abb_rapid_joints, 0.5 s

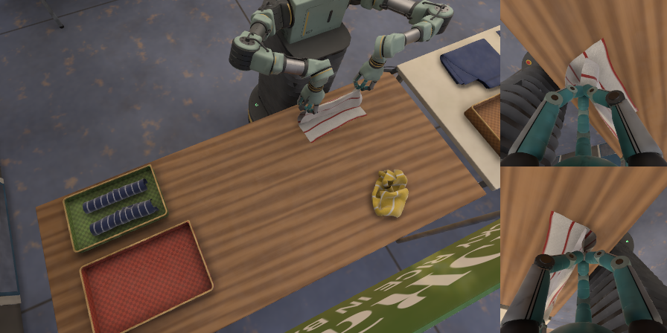R joints 122 43 -118 118 134 -90 -87, 428 -206 141, 0 0 -100, -100 -1 0, 2, tips 0 -9 144, 7 7 144, -7 4 144. L joints 101 26 -89 112 -115 111 51, 427 70 142, 1 0 -100, 100 1 1, 0, tips 0 6 147, 3 -4 146, -11 -7 146. Torso joints 257. Base. Camera 962 -722 1203, -34 16 -93, 41 91 1
T_ROB_R: MoveAbsJ [121.6,42.6,-117.7,118.0,134.1,-89.5,-86.8], vmax, fine, tool0;
T_ROB_R: g_MoveTo 1.9;
T_ROB_R: Set_thumb [0.0,-9.2,143.5];
T_ROB_R: Set_index [6.7,6.7,143.8];
T_ROB_R: Set_middle [-7.2,3.7,143.5];
T_ROB_L: MoveAbsJ [101.0,25.7,-89.2,112.4,-115.3,110.9,51.3], vmax, fine, tool0;
T_ROB_L: g_MoveTo 0.0;
T_ROB_L: Set_thumb [0.0,5.6,146.9];
T_ROB_L: Set_index [2.9,-4.0,146.5];
T_ROB_L: Set_middle [-11.4,-7.1,145.7];
Set_torso [257.4];
Set_base [0.0,0.0,0.0];

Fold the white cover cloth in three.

T_ROB_R: MoveAbsJ [121.0,43.3,-117.9,120.3,132.3,-88.6,-85.3], vmax, fine, tool0;
T_ROB_R: g_MoveTo 0.0;
T_ROB_R: Set_thumb [0.0,1.3,138.1];
T_ROB_R: Set_index [-8.0,-4.3,132.9];
T_ROB_R: Set_middle [7.9,-5.2,132.6];
T_ROB_L: MoveAbsJ [99.8,25.9,-89.2,114.5,-116.0,110.4,53.4], vmax, fine, tool0;
T_ROB_L: g_MoveTo 11.6;
T_ROB_L: Set_thumb [0.0,-12.4,136.1];
T_ROB_L: Set_index [-17.2,9.5,130.0];
T_ROB_L: Set_middle [8.4,4.5,132.6];
